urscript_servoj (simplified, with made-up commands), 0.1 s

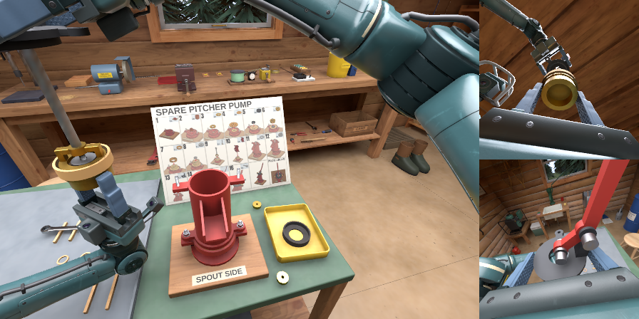R joints 109 15 -73 82 -46 51 -26, 412 157 489, -10 92 -38, 99 10 -2, 92. L joints 52 36 -85 93 58 105 157, 419 155 299, 0 0 100, 59 80 0, 64. Torso joints 412. Base. Head -11 34. Camera 117 -17 508, 81 -16 -57, -20 -98 0
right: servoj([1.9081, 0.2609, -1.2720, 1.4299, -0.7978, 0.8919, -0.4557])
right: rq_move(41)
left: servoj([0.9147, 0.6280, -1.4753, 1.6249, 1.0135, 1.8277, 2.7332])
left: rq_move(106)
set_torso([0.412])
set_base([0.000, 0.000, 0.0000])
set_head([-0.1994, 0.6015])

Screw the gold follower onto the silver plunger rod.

right: servoj([1.9107, 0.2665, -1.2675, 1.4364, -0.7986, 0.8853, -0.4582])
right: rq_move(63)
left: servoj([0.9145, 0.6286, -1.4757, 1.6280, 1.0114, 1.8271, 2.7301])
left: rq_move(137)
set_base([0.000, 0.000, -0.0002])
set_head([-0.1983, 0.6005])
